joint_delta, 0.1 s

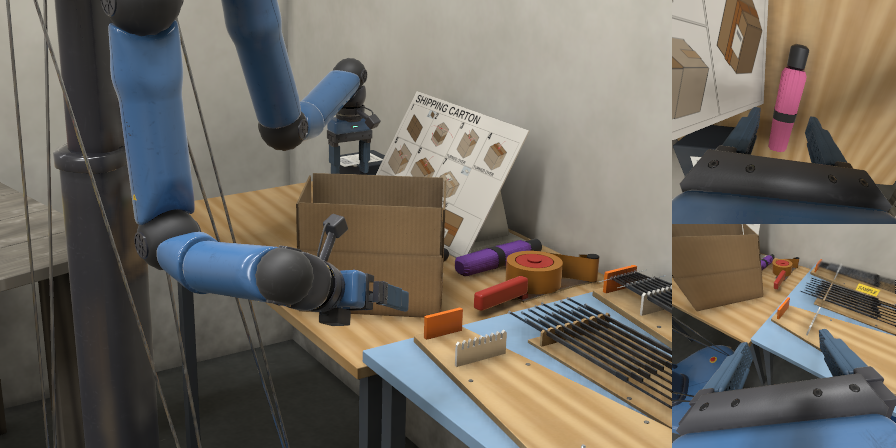R joints 38 0 105 65 -111 79, 429 -254 190, 33 82 -48, 94 -23 25, 94. L joints 79 17 88 0 -105 51, 170 665 104, 0 0 -100, -76 -64 0, 64. Torso joints 711. Base. Camera 739 -1631 821, -24 91 -34, 97 25 0

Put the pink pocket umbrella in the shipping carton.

L500499497500504499500 B500500500
